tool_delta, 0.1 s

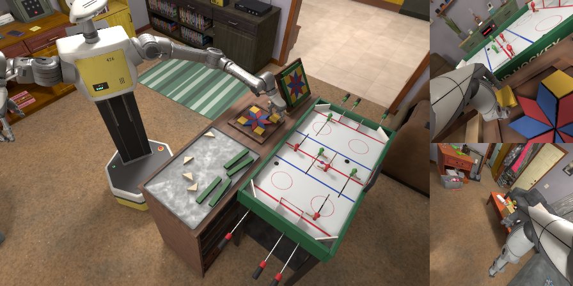R -733 692 651, 0 100 0, 5 0 -100, 104, tips 9 -10 133, 25 112 135, 7 113 135, -11 113 131. L 358 1069 1079, 1 100 -1, -77 1 64, 29, tips 13 -19 134, 17 -81 135, 7 -49 69, -11 -45 62. Base. Camera 1129, 0 77 64, 100 0 0

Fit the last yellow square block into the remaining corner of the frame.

R500500500500500500500 L500501506500500500485t501493499i501507499m500500500r500500500 B500500500
